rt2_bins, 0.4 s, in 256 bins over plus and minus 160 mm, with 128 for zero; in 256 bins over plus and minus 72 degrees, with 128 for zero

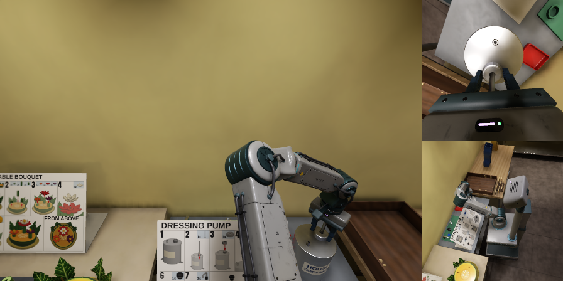R 453 -303 172, 0 -1 -100, 84 55 -1, 47. Base. Camera 14 139 813, 87 -9 -48, -11 -99 0

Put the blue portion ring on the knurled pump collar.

0 128 128 132 128 128 128 115 128 128 128
